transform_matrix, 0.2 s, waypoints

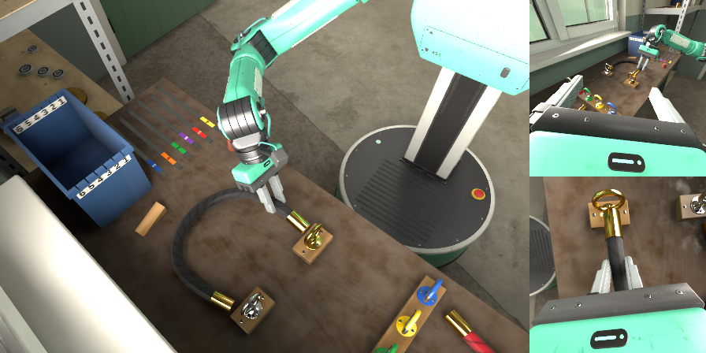R 623 -177 69, 15 47 -87, 99 -3 15, 23. L 483 275 275, 56 -81 -17, -82 -53 -20, 110. Camera 927 88 805, -39 -37 -84, -62 78 -6
right matrix: -0.041 0.988 0.147 0.623 0.882 -0.033 0.470 -0.177 0.469 0.149 -0.870 0.069; gripper: 0.023
left matrix: -0.075 -0.823 0.563 0.483 -0.250 -0.531 -0.810 0.275 0.965 -0.201 -0.166 0.275; gripper: 0.110

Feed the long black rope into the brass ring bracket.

right matrix: -0.042 0.988 0.147 0.624 0.881 -0.033 0.471 -0.141 0.471 0.149 -0.870 0.066; gripper: 0.000
left matrix: -0.076 -0.823 0.563 0.483 -0.250 -0.531 -0.810 0.275 0.965 -0.202 -0.165 0.275
